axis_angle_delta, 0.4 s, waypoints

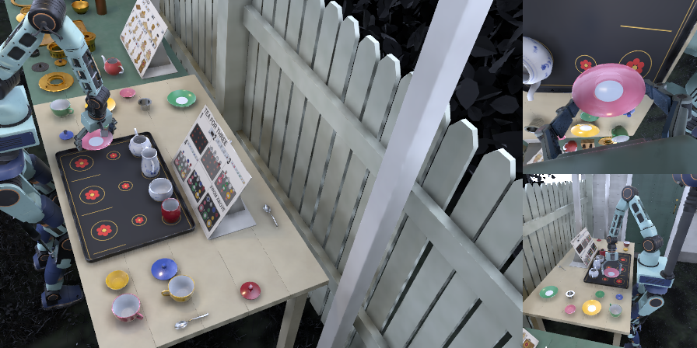R 297 -27 91, -9 32 -94, -94 -33 -2, 130. Base. Camera 126 -1606 1443, 36 61 -70, 90 -44 9

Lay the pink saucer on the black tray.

position: -6.4 -1.7 -4.3; rotation: -0.04 0.04 1.00 17.9; gripper: 12.0
base: 0.0 0.0 0.0
